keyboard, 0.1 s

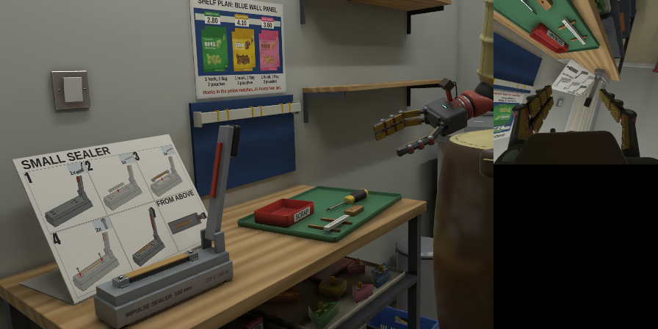R 343 151 1119, -93 35 -10, 22 33 -92, 99. Camera 380, -1 17 99, 100 5 0

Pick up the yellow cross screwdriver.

> a4 f7 w13 q1 l3 x40
